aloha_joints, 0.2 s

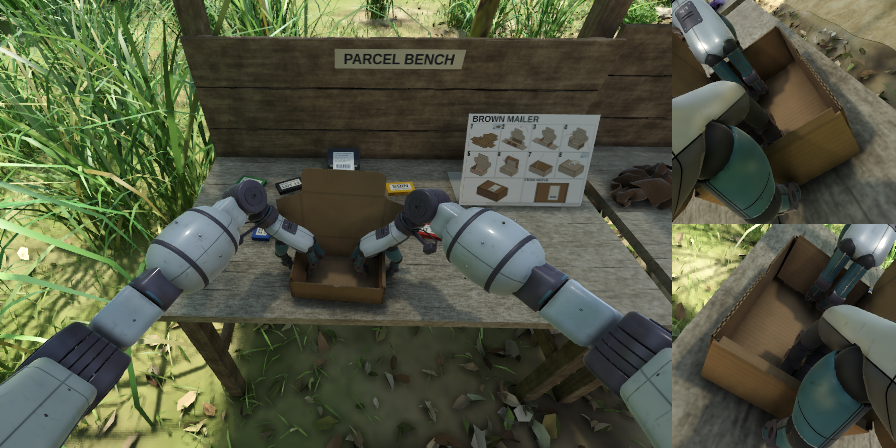R joints 48 33 -53 82 75 -69 -54, 652 -116 27, -2 -9 -100, 9 99 -9, 51, tips 21 23 153, 30 95 155, 6 93 154. L joints 45 26 -40 75 76 -79 -71, 667 103 31, 0 -1 -100, 9 100 -1, 28, tips 22 -37 152, 30 -85 154, 6 -86 154. Torso joints 564. Base. Head 0 46. Camera 112 -1 766, 70 0 -72, 0 -100 0
[0.782, 0.446, -0.699, 1.308, 1.329, -1.379, -1.241, 0.23, 0.022, -0.037, 0.152, 0.030, -0.085, 0.154, 0.006, -0.086, 0.154, 0.842, 0.574, -0.916, 1.432, 1.314, -1.203, -0.939, 0.43, 0.021, 0.023, 0.153, 0.030, 0.095, 0.155, 0.006, 0.093, 0.154, 0.564, 0.000, 0.000, 0.000, 0.000, 0.799]

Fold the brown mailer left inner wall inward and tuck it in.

[0.787, 0.448, -0.698, 1.304, 1.330, -1.382, -1.246, 0.08, 0.022, -0.042, 0.151, 0.030, -0.076, 0.152, 0.006, -0.082, 0.153, 0.843, 0.568, -0.929, 1.424, 1.286, -1.198, -0.930, 0.47, 0.021, 0.024, 0.153, 0.029, 0.106, 0.156, 0.006, 0.093, 0.154, 0.563, 0.000, 0.000, 0.000, -0.002, 0.799]
